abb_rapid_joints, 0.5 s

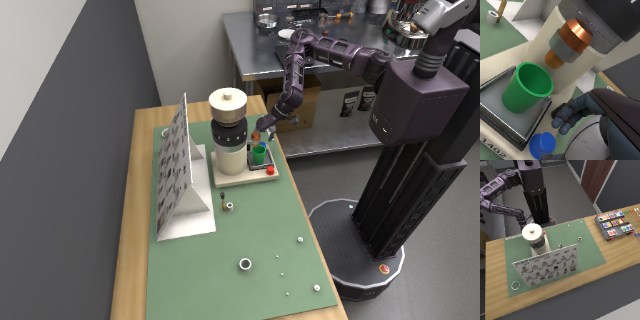R joints 93 57 -114 127 39 -66 87, 463 -171 883, 1 0 -100, 100 -1 1, 31, tips 13 18 104, 20 60 105, 5 61 106, -8 34 55, -18 33 50. Torso joints 636. Base. Camera 691 644 1665, -11 -68 -73, -98 18 -2
MoveAbsJ [93.3,56.9,-113.8,127.5,38.7,-65.7,87.2], vmax, fine, tool0;
g_MoveTo 30.6;
Set_thumb [12.8,17.6,104.3];
Set_index [19.6,60.2,104.6];
Set_middle [5.5,61.2,105.7];
Set_ring [-8.1,33.6,55.2];
Set_little [-17.6,32.6,50.3];
Set_torso [635.6];
Set_base [0.0,0.0,0.0];

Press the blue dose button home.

MoveAbsJ [91.6,58.2,-114.5,130.6,35.5,-67.1,89.4], vmax, fine, tool0;
g_MoveTo 30.5;
Set_thumb [13.0,17.0,104.3];
Set_index [19.5,60.3,104.6];
Set_middle [5.4,61.7,105.8];
Set_little [-17.4,32.6,50.4];
Set_base [0.1,-0.2,0.0];
